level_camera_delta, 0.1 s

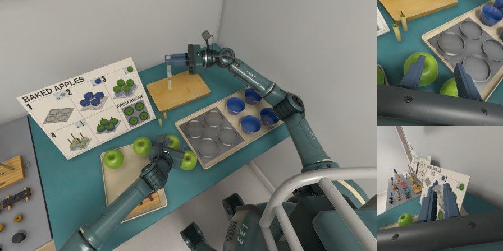R -65 458 546, -100 0 -7, -7 1 100, 12. L -38 655 304, 26 58 78, 95 0 -31, 50. Base. Camera 774, 2 86 51, 100 -2 0

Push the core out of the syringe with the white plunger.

R464519453501499500488 L473497522500489500500 B500500500
